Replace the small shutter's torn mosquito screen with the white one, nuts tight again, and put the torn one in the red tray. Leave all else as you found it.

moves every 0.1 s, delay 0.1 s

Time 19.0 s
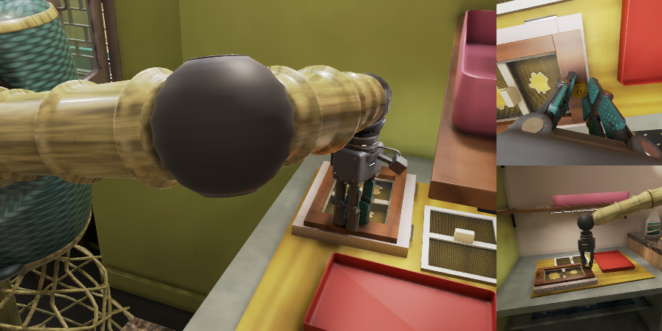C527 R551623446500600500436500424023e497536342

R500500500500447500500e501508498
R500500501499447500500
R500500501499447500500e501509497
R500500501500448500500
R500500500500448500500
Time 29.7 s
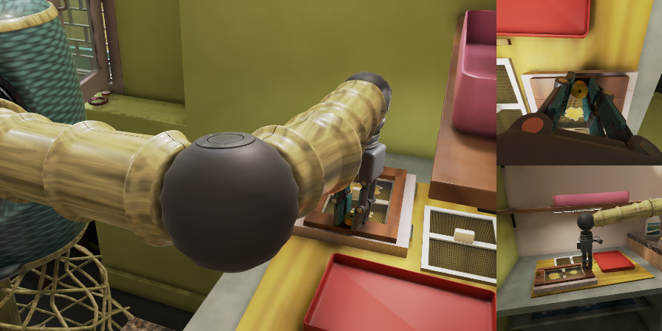C527 R551623446500600500421500561030e498551338

R500500502
R500500502500510500500e501502501
R500499501500531500500
R499499500500546500500
R499499500500551500500e500497501
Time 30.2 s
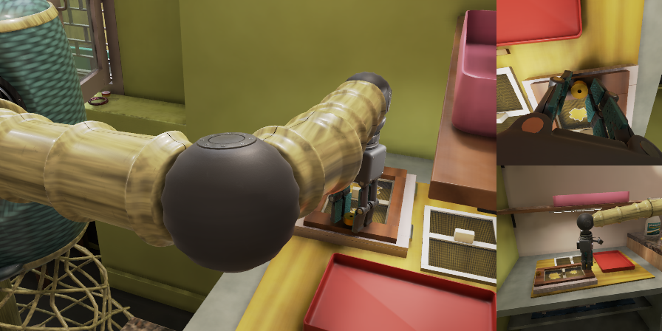C527 R551623446500600500435500576036e499551338

R500500500500552500500
R500500500500553500500
R500500501500553500500e499496499
R499500500500553500500
R499500500500552500500
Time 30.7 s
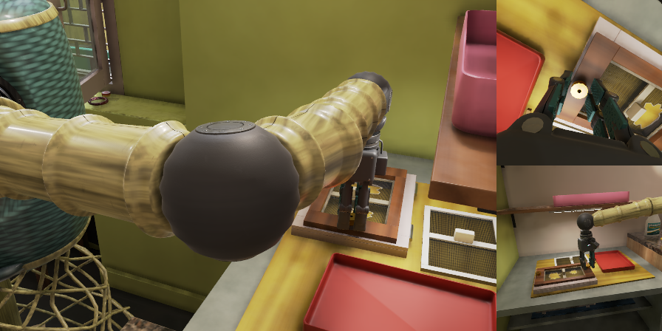C527 R551623446500600500536500593036e498548339

R500499500500552499500e499496500
R500499500500552499500
R500500500500552500500
R500499500501553500500
R500500501500553500500e499496499
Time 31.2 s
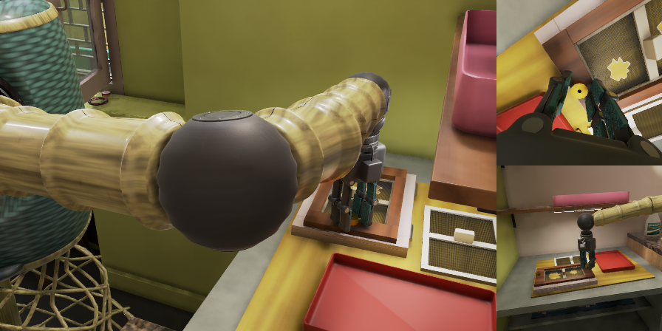C527 R551623446500600500595500532036e498546339

R500499501500552500500
R500500500500552500500
R500499500500552500500
R499500500500553500500e499496500
R500500500500553500500
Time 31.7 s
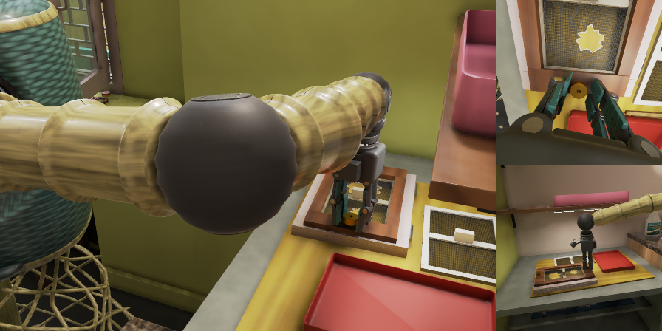C527 R551623446500600500573500431036e498542340

R500500500500552500500
R500499501500552499500e499493501
R499499501500552499500
R500500500500553500500
R500500500500553500500
